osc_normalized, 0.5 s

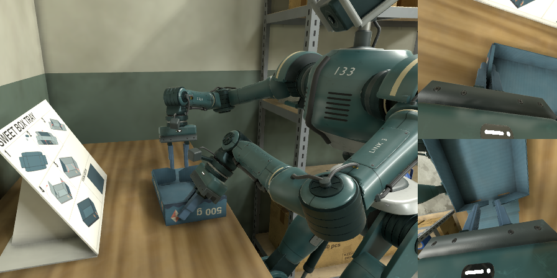R 452 -225 63, 1 18 -98, 100 -3 0, 34. L 491 9 29, 66 0 -75, 1 -100 0, 7. Base. Camera 618 655 410, -27 -92 -29, -96 28 0

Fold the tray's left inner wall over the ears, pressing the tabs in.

[0.002, -0.137, 0.260, -0.075, 0.050, -0.525, 0.64, 0.002, -0.001, -0.027, -0.002, -0.003, 0.005, 0.74, 0.000, 0.000, 0.000]
